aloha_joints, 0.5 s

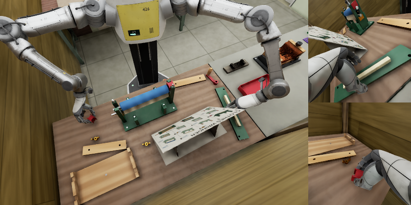R joints 71 88 -96 124 -149 54 -48, 540 -381 892, 27 28 -92, 73 -69 0, 27, tips 15 29 134, 25 72 135, 6 72 135, -11 47 60. L joints 74 71 -119 56 -11 67 57, 615 484 882, 0 0 -100, -5 100 0, 77, tips 11 -5 134, 25 -97 135, 7 -98 135, -11 -98 132. Torso joints 727. Base. Camera 896 -8 1687, -44 2 -90, 15 99 -5
[1.292, 1.239, -2.082, 0.985, -0.190, 1.168, 0.996, 0.74, 0.011, -0.005, 0.134, 0.025, -0.097, 0.135, 0.007, -0.098, 0.135, -0.011, -0.098, 0.132, 1.244, 1.531, -1.671, 2.157, -2.596, 0.945, -0.838, 0.26, 0.015, 0.029, 0.134, 0.025, 0.072, 0.135, 0.006, 0.072, 0.135, -0.011, 0.047, 0.060, 0.727, 0.000, 0.000, 0.000]

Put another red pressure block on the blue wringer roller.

[1.290, 1.239, -2.082, 0.984, -0.188, 1.167, 0.995, 0.74, 0.011, -0.004, 0.134, 0.025, -0.097, 0.135, 0.007, -0.098, 0.135, -0.012, -0.098, 0.132, 1.280, 1.519, -1.671, 2.174, -2.560, 0.998, -0.825, 0.12, 0.016, 0.049, 0.128, 0.025, 0.061, 0.132, 0.006, 0.063, 0.132, -0.011, 0.047, 0.060, 0.728, 0.000, 0.000, 0.000]
